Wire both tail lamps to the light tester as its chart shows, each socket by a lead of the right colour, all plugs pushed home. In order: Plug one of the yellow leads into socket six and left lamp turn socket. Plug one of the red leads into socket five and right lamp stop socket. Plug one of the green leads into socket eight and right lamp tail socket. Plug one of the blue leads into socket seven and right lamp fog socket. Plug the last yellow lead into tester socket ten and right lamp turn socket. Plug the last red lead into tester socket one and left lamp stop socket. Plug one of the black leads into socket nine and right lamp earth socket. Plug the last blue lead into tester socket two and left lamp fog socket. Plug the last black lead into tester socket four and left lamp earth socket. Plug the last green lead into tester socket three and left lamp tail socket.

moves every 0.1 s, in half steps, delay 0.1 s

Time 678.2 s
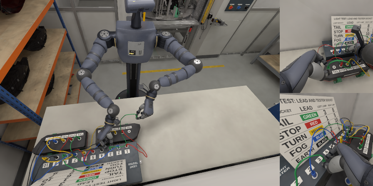C553 R468699296533579448415500447000t516536624i516556626m507545563r490543556l478542551e420651392 L509682338442580484474500596001t514465624i516441626m507455563r490457557l478459552e601632407

R500496500t499497500i499504499m500497508r501497507l501498504
R500492500t499496500i499506500m500499508r500498507l500499504
R499486502t500496500i499506500l501497505
R495482505m500501503r500500502l501498505e490486500
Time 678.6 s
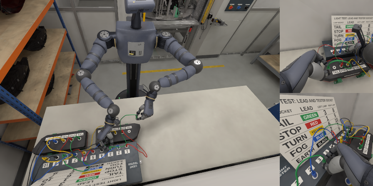C553 R469699295532579448415500447003t514533624i516560625m507543571r490540563l479540555e419651392 L509682337442580484474500596001t514465624i516441626m507455563r490457557l478459552e601632407

R493472512i500501500r500501502l500500504e480480503 L498500500
R490460517501498504500t501500500i500499500l500501504 L495502495
R488456521504496509500t500501500 L487506487
R487454524507492515500l500501500 L479508478
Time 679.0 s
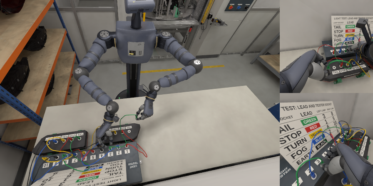C553 R467693298532579448416499446007t515531624i515563625m507544574r490540566l479539561e415647392 L509682337442580484474500596001t514465624i516441626m507455563r490457557l478459552e601632406

R485460524509488521500l500500498 L470512468
R484466526512484526500 L466516461
R484476528515482529500 L469520464e459508481
R482480531515484529500 L477520472t502491498i501510497e466508485
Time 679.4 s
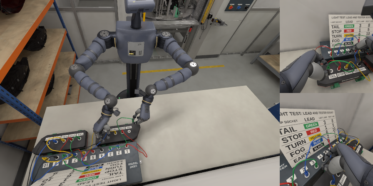C553 R463684304523587456421490439006t515532624i515562625m507544574r490541567l479539561e411641393 L503685330442580485474500597001t514465624i516441626m507455563r490457557l478459552e593634402

R481486535513484530500 L485522481t502490497i502512496r500500499e475508489
R482490537513482530500e483476506 L489524488t502493498i501508497e482516494
R483494535515484527500e485474506 L491522490e487516497
R484494530512486524500 L494524491
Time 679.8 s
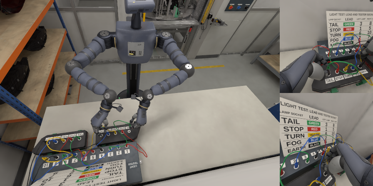C553 R459681312508594468433481428006t515532624i515562625m507544574r490541567l479539560e407636394 L499690325442580485474499596001t514465624i516442626m507455563r490457556l478459552e587637400

R488498521508490517500 L497528495
R493496512507494511500 L497526497
R497498507503498505500 L500520498
L500512500
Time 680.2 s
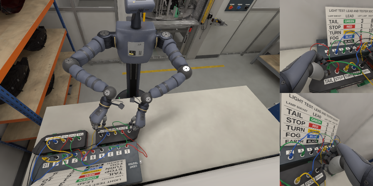C553 R456680317497597475442477421006t515532624i515562625m507544574r490541567l479539560e405633395 L498695324442580485474500596002t515465624i516442625m507455563r490457556l478459551e585640400

hold
hold
hold
L500504500
L502508500
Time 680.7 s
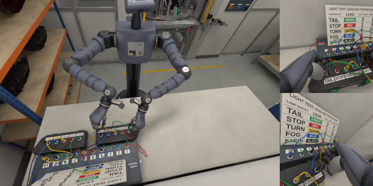C553 R456680317496597475442477421006t515532624i515562625m507544574r490541567l479539560e405632395 L497697324442580484474500596002t515465624i516442625m507455563r490457556l478459551e584641400

L502510501
L502512501
L500512500
L500508500
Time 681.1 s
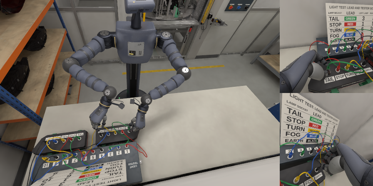C553 R456680317496597475442477421006t515532624i515562625m507544574r490541567l479539560e405632395 L498699324442580484474500596002t515465624i516442625m507455563r490457556l478459551e584643400

L500504500
Lt500492497i501507498
hold
hold
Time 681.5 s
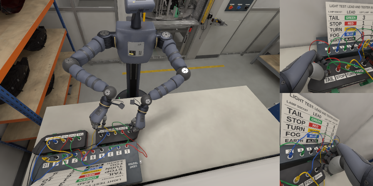C553 R456680317496597475442477421006t515532624i515562625m507544574r490541567l479539560e405632395 L498700324442580484474500596002t515465624i516442625m507455563r490457556l478459551e584644400

L500506500t501491497i501510497r500500501
L500510502t502486496i503515495
L500514502t502482494i503518493
L500520500t502478492i503521491r500500499
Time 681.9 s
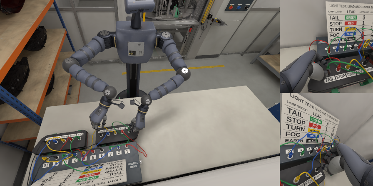C553 R456680317496597475442477421006t515532624i515562625m507544574r490541567l479539560e405632395 L498701324442580484474500596001t514465624i516442626m507455563r490457557l478459552e584644400

L500524500t503475490i504524489e494506499
L500522500t503473488i502528486l500499499
L500526498t504471486i501531483
L500534500t506468484i506534481m500500499
